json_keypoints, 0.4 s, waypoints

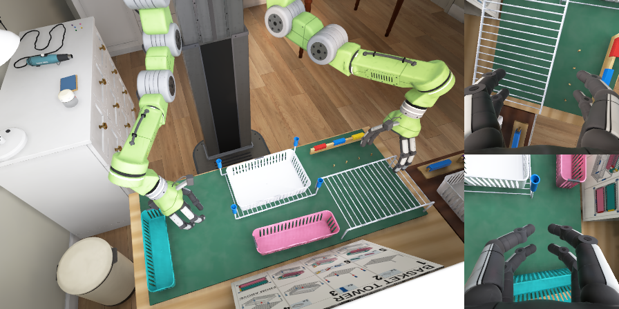R 573 -241 129, 21 42 -88, 98 -2 22, 19, tips 19 -17 146, 18 18 146, -18 18 146, -18 -17 146. L 564 368 134, 18 -31 -93, -97 -20 -12, 110, tips 19 62 146, 18 -64 147, -18 -64 147, -18 64 147. Base. Camera 939 -179 870, -58 11 -80, 28 96 -8
{"right": {"points": [548.4, -291.9, 235.0, 554.3, -240.6, 124.9, 592.2, -241.5, 133.4], "thumb": [18.9, -17.1, 146.3], "index": [18.4, 17.6, 146.4], "middle": [-18.4, 17.7, 146.3], "ring": [-18.4, -17.1, 146.1]}, "left": {"points": [542.6, 405.5, 245.9, 500.4, 355.2, 126.1, 627.2, 381.3, 141.5], "thumb": [18.7, 62.3, 146.5], "index": [18.4, -64.1, 147.0], "middle": [-18.4, -64.1, 147.1], "ring": [-18.4, 64.1, 147.1]}, "base": [0.0, 0.0, 0.000]}

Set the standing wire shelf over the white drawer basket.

{"right": {"points": [548.6, -292.0, 234.8, 554.6, -240.7, 124.7, 592.5, -241.6, 133.2], "thumb": [18.9, -16.9, 145.9], "index": [18.4, 17.7, 146.4], "middle": [-18.4, 17.8, 146.3], "ring": [-18.4, -17.9, 146.1]}, "left": {"points": [563.7, 383.5, 246.2, 529.2, 362.0, 121.5, 631.9, 345.8, 140.7], "thumb": [18.7, 53.3, 146.6], "index": [18.4, -46.1, 146.1], "middle": [-18.4, -46.2, 146.8], "ring": [-18.4, 46.3, 146.8]}}
